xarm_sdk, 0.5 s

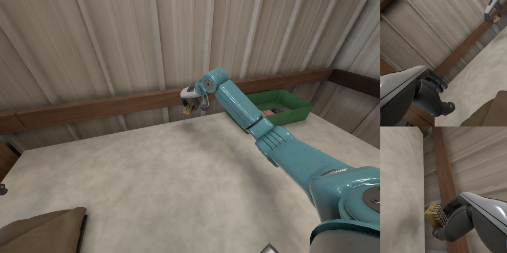R 678 -366 158, 31 -30 -90, 85 51 13, 31, tips 15 22 124, 21 68 125, 4 68 125. L 522 243 176, 38 -14 -91, -86 31 -41, 37, tips 15 -21 124, 21 -73 125, 4 -73 125. Base. Head -32 38. Camera 168 -46 509, 67 -42 -62, -53 -85 0
right.set_servo_cartesian([678.2, -365.7, 158.3, 172.0, 24.4, 117.5])
right.set_gripper_position(273)
right.move_thumb(15.1, 22.3, 124.4)
right.move_index(20.9, 67.8, 125.3)
right.move_middle(4.1, 68.5, 125.4)
left.set_servo_cartesian([521.6, 243.4, 176.1, -155.8, -0.2, -109.9])
left.set_gripper_position(331)
left.move_thumb(14.6, -20.5, 124.1)
left.move_index(21.0, -72.9, 125.3)
left.move_middle(3.7, -72.8, 125.2)
base.move(0.0, 0.0, 0.0)
head.move(-32.0, 38.0)

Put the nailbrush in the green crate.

right.set_servo_cartesian([675.5, -430.6, 165.2, 170.2, 23.6, 96.7])
right.set_gripper_position(142)
right.move_thumb(16.2, 40.7, 119.9)
right.move_index(20.5, 55.8, 122.2)
right.move_middle(4.2, 61.7, 123.3)
left.set_gripper_position(333)
left.move_thumb(14.7, -20.3, 124.1)
left.move_index(21.0, -73.0, 125.2)
left.move_middle(3.8, -72.9, 125.1)
base.move(0.0, -0.1, 0.0)
head.move(-31.9, 38.0)
